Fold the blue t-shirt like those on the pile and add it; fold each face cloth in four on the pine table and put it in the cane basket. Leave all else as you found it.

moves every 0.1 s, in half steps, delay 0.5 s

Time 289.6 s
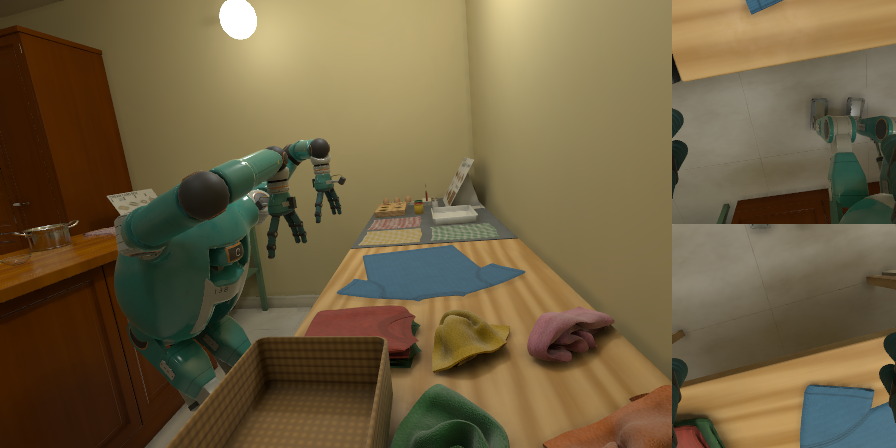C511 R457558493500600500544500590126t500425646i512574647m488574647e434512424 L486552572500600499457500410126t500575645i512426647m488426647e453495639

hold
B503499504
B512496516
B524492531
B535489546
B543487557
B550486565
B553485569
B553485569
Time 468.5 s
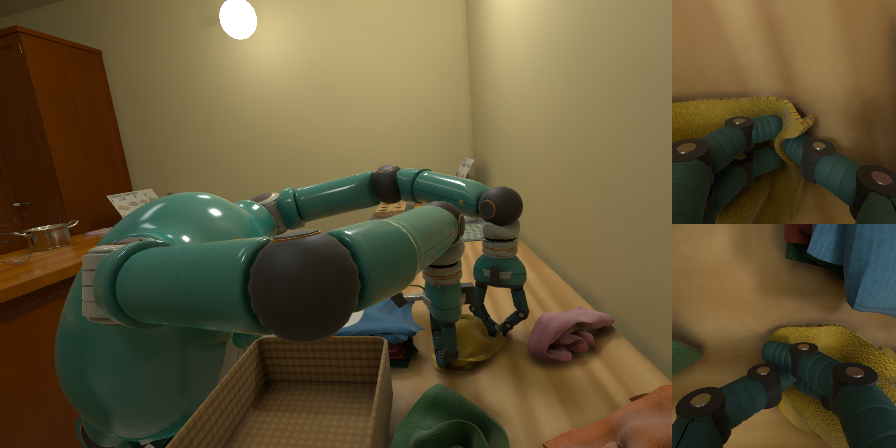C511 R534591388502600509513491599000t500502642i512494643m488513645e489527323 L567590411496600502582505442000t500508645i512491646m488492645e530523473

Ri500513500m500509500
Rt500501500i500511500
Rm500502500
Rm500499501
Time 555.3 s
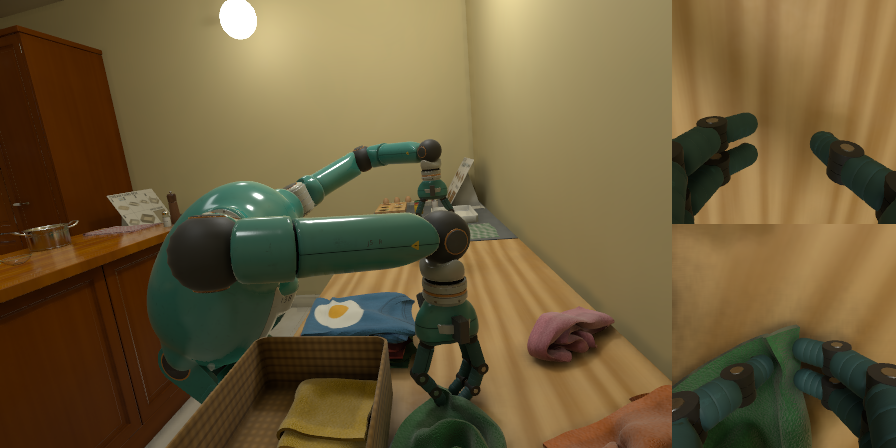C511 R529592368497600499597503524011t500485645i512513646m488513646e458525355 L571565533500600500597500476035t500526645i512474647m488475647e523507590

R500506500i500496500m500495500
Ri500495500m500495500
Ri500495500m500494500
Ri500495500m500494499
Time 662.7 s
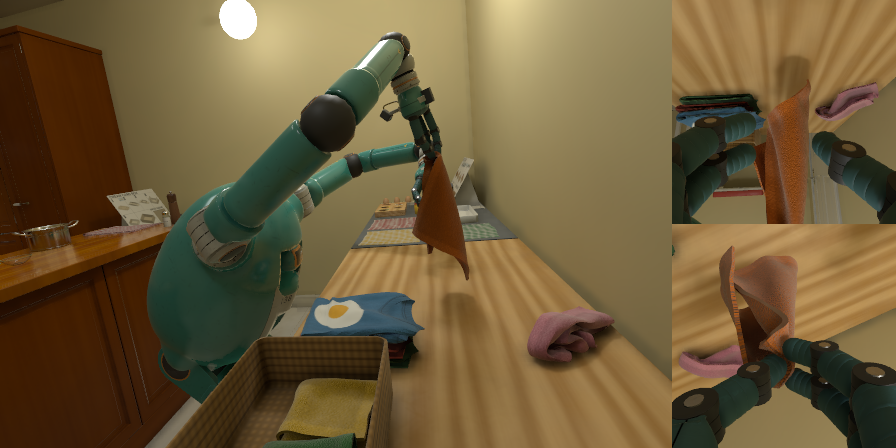C511 R554507461530595504552481583000t500494646i512507647m488507647e497488407 L567543516488564424597491477037t500528645i512474646m488474646e513513604

hold
hold
hold
hold
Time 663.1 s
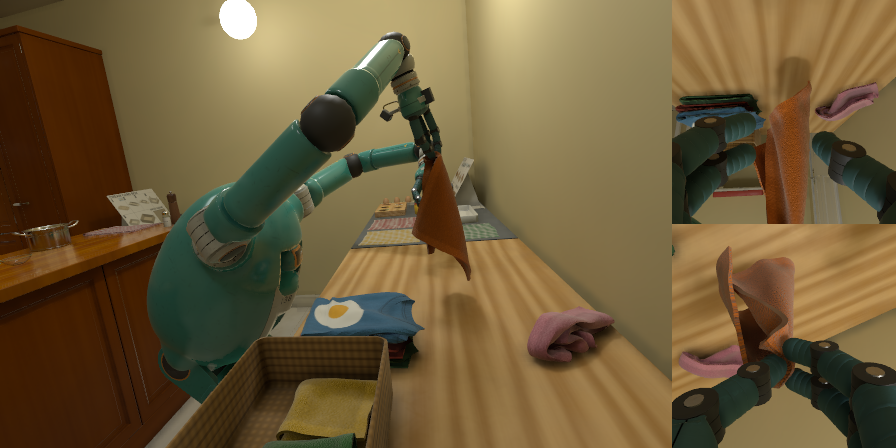C511 R554507461530595504552481583000t500494646i512507647m488507647e497488407 L567543516488564424597491477037t500528645i512474646m488474646e513513604

hold
hold
hold
hold
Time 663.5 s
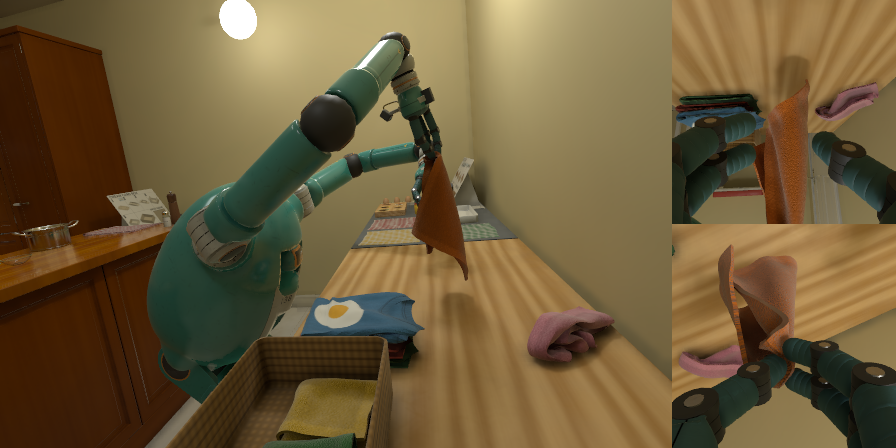C511 R554507461530595504552481583000t500494646i512507647m488507647e497488407 L567543516488564424597491477037t500528645i512474646m488474646e513513604

hold
hold
hold
hold
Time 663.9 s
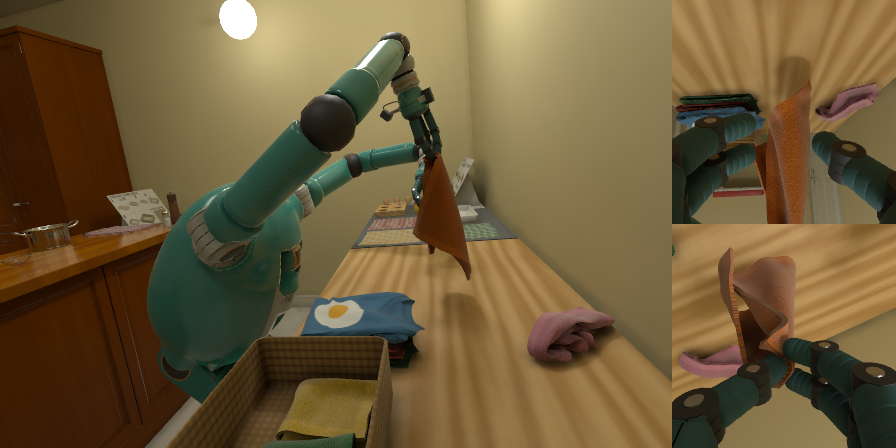C511 R554507461530595504552481583000t500494646i512507647m488507647e497488407 L567543516488564424597491477037t500528645i512474646m488474646e513513604

hold
hold
hold
hold
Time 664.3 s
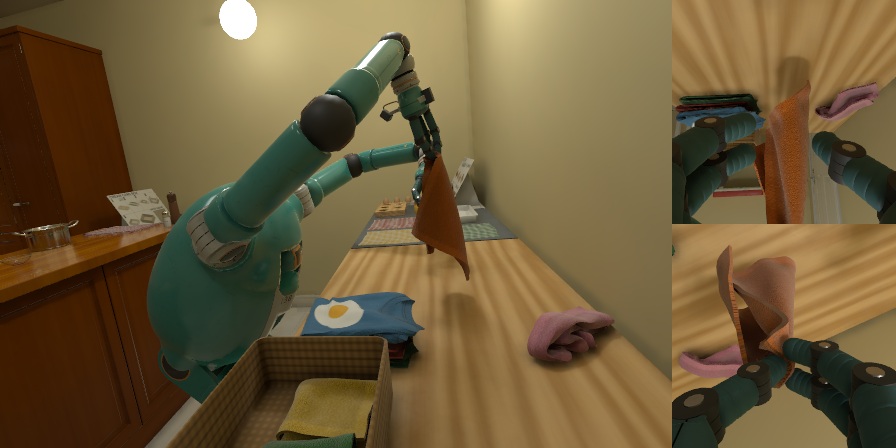C511 R554507461530595504552481583000t500494646i512507647m488507647e497488407 L567543516488564424597491477037t500528645i512474646m488474646e513513604

hold
hold
hold
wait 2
R503498499500508500500 L495498491499498502500t500499500
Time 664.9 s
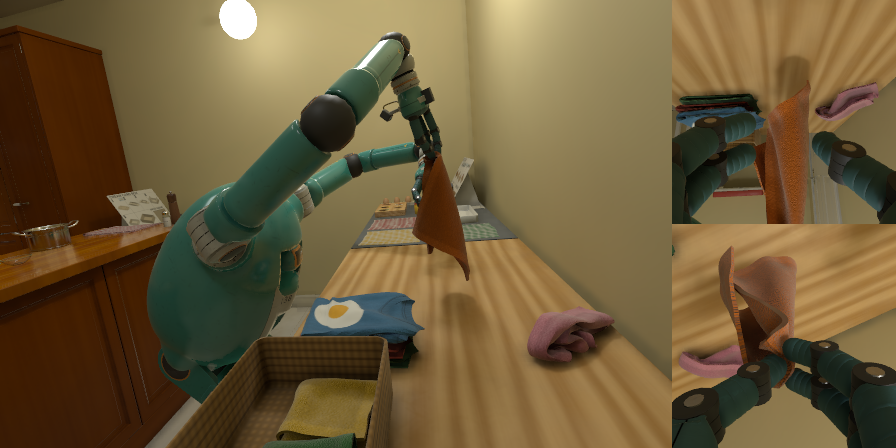C511 R554507461530595504552481583000t500494646i512507647m488507647e497488407 L567543516488564424597491477037t500528645i512474646m488474646e513513604

R505498498500516500500 L491496481497496503500t500495499i500504499m500503500
R506498496498520499500 L487494475495494502500t500499500i500501500m500501500
R507498494498524499500 L489494471493492501500t500495499i500504500m500503500
R509496495500528500500 L486494467492492503500t500501501i500500501m500500501
R509494495500530500500 L485494465492492503500e498492499
R509496495500530500500 L484494462492490503500
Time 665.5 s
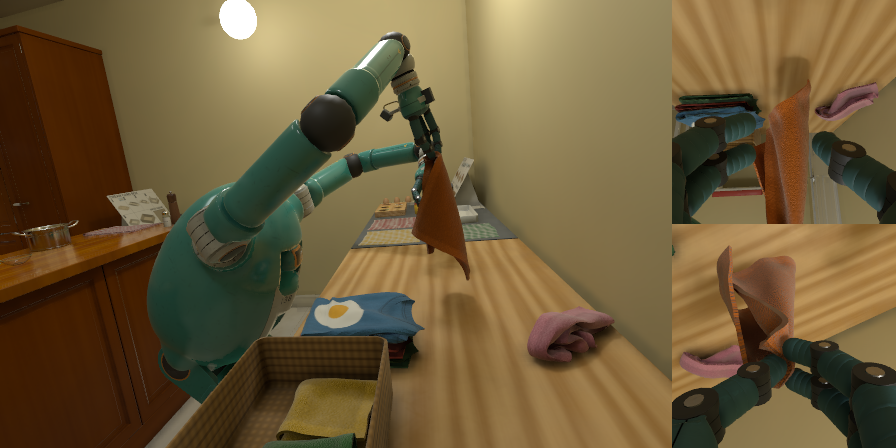C511 R554507461530595503555481581000t500494646i512507647m488507647e497487408 L566542515488563424597492478037t500527645i512474646m488474646e513513604

R510496493501532498500 L483492460491490505500t500501500i500499500
R512496492500536500500 L484494458491490505500
R511496494500536500500 L482492457489490504500
R511496494498534499500e497488525 L481492459489488504500
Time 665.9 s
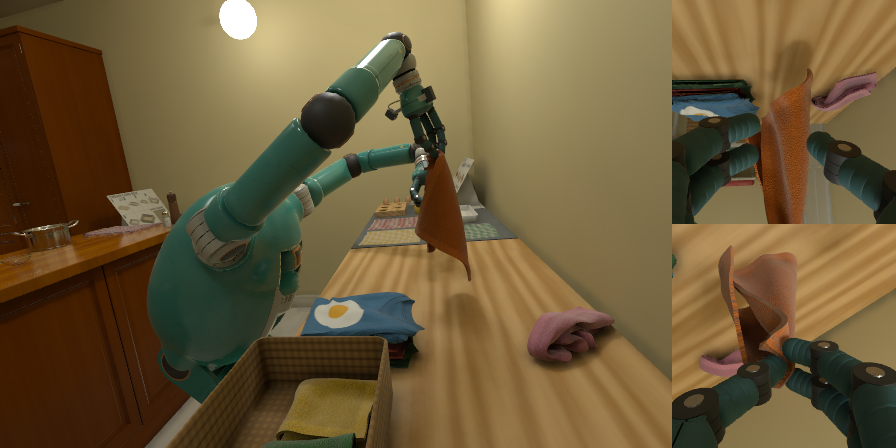C511 R556506459530595496570481569000t500494646i512507647m488508647e497486411 L563541508491559420598493484032t500524645i512476647m488475647e513512604

R510494493498534499500 L483492460491488505500
R509494495500532500500 L485494460492490503500
R511496496500530500500 L486494463492492503500
R511498494500528500500 L486494467492492503500
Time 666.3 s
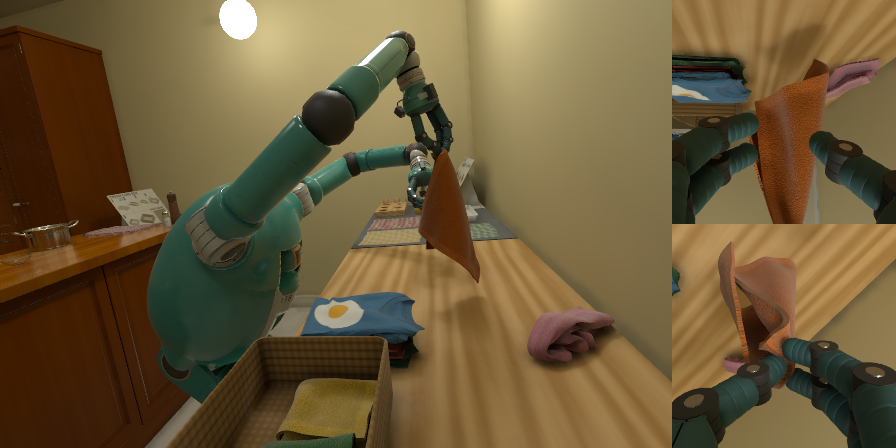C511 R558505458528595488587480546000t500494646i512507647m488508647e498485416 L560539497496552415600495493034t500526646i512475647m488475647e513512604

R509498495501524498500 L487494470492492503500
R506496496501522498500 L488496473495494502500
R506496496500518500500 L490496478497496503500
R503500497500510500500 L494498489497498501500
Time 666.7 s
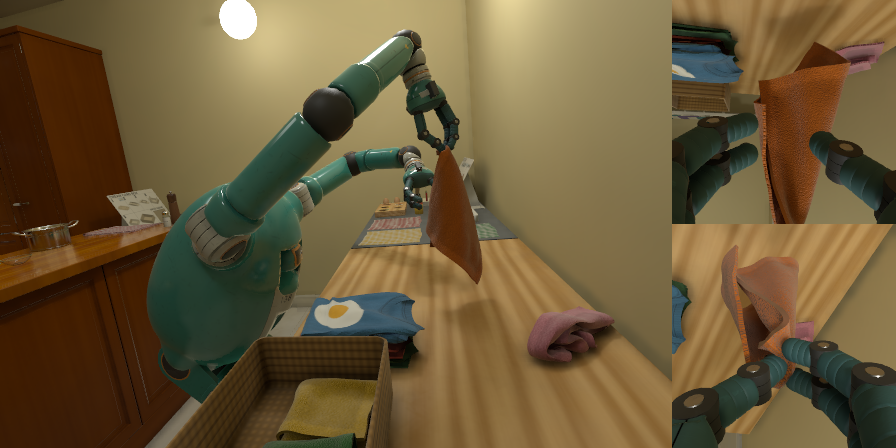C511 R560504456524595482595481526000t500494646i512507647m488508647e498483423 L557538489501548412600497500034t500526646i512475647m488475647e514511602

hold
R500500500
hold
hold
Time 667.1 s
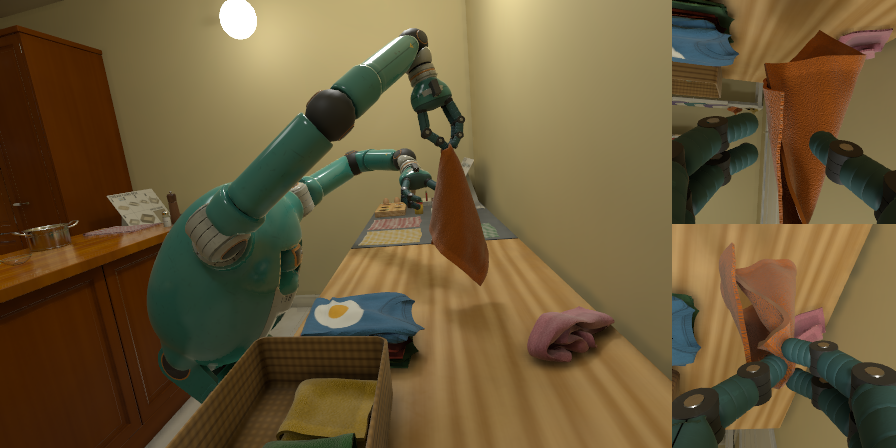C511 R562504455521595478598480508000t500494646i512507647m488508647e499483427 L554536483505543410600499505034t500526646i512475647m488475647e515510601

hold
hold
hold
hold
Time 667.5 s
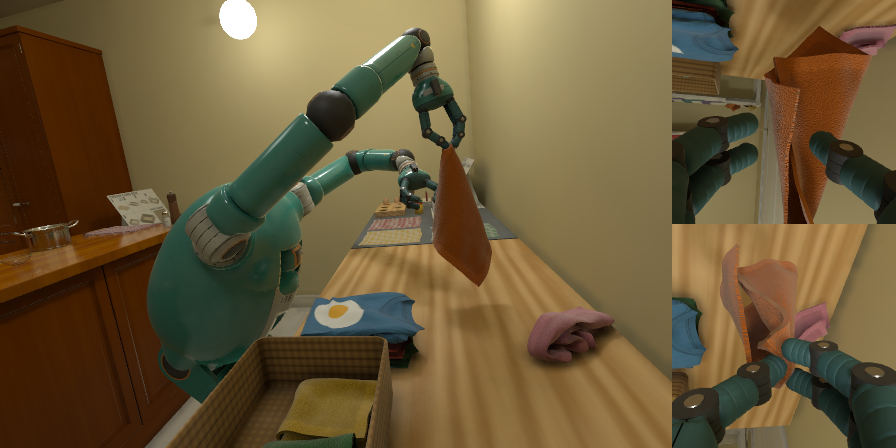C511 R562504455521595477598480505000t500494646i512507647m488508647e499483427 L553536482506543410600500506034t500526646i512475647m488475647e515510601

hold
hold
hold
hold
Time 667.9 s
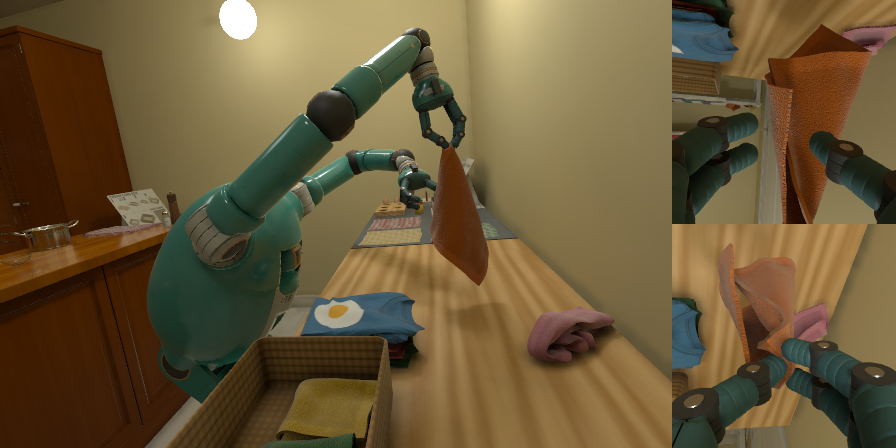C511 R562504455521595477598480505000t500494646i512507647m488508647e499483427 L554536482505543410600500506034t500526646i512475647m488475647e515510601

hold
hold
hold
hold
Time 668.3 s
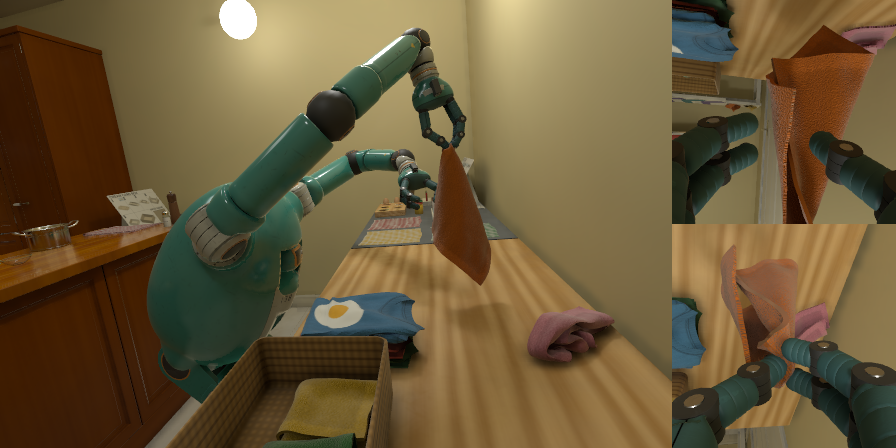C511 R562504455521595477598480505000t500494646i512507647m488508647e499483427 L554536482506543410600500506034t500526646i512475647m488475647e515510601

hold
hold
hold
hold
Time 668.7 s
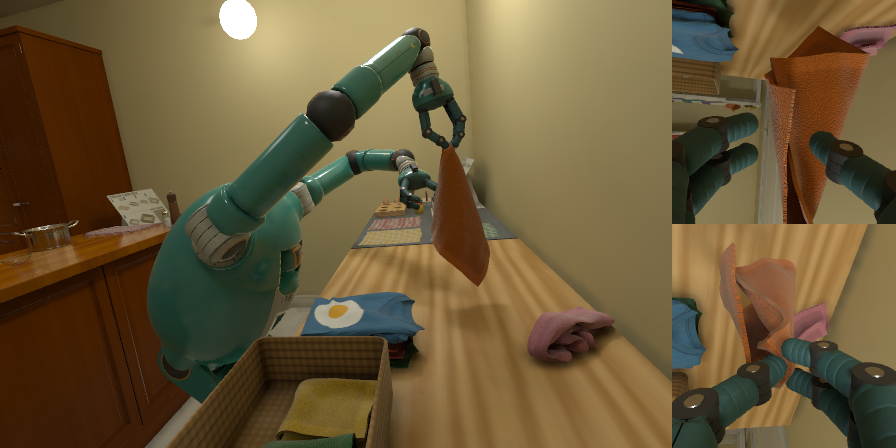C511 R562504455521595477598480505000t500494646i512507647m488508647e499483427 L554536482506543410600500506034t500526646i512475647m488475647e515510601

hold
hold
hold
L506504492500504500500
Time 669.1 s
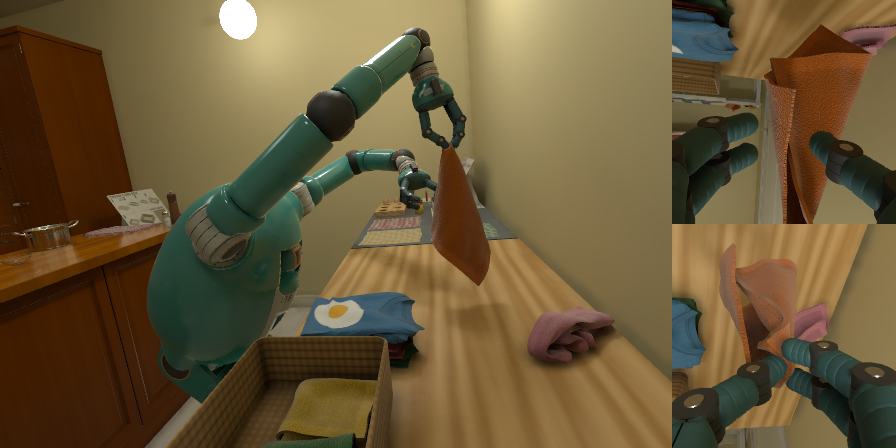C511 R562504455521595477598480505000t500494646i512507647m488508647e499483427 L554536482505543410600500506034t500526646i512475647m488475647e515510601

L510506483500512500500
L511510474499518502500
L513512471499520502500
L513514466500522500500
L509514465498520499500
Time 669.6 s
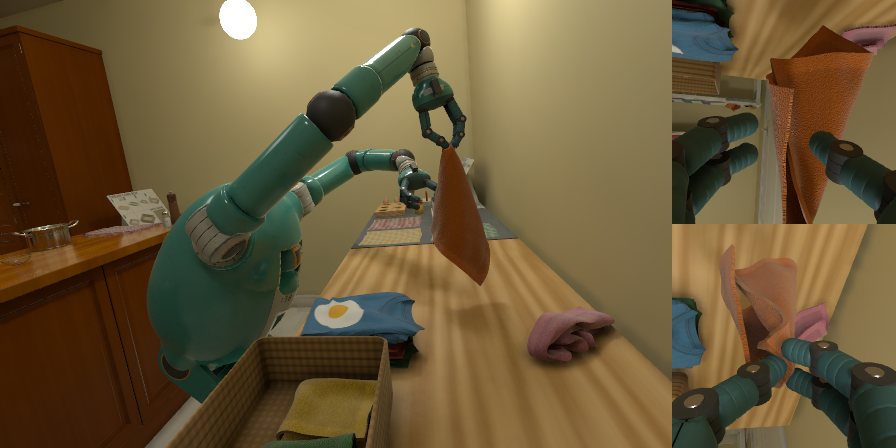C511 R562504455521595477598480505000t500494646i512507647m488508647e499483427 L554536482505543410600500506034t500526646i512475647m488475647e516510600

L503516464500514500500e528510462
L499516464500508500500e521504468
L496514465e516502474
L494516469
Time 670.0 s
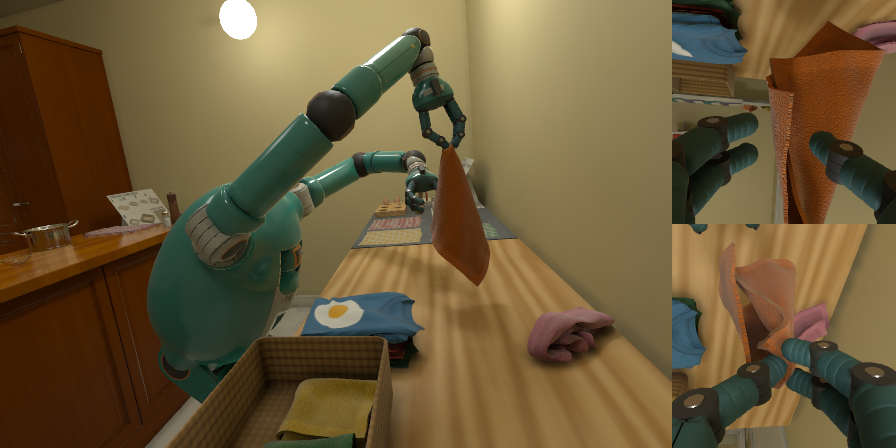C511 R562504455521595477598480505000t500494646i512507647m488508647e499483427 L556539475490543410599500489034t500526646i512475647m488475647e524514592

L494514473
L495510478
L497506488
L497502497
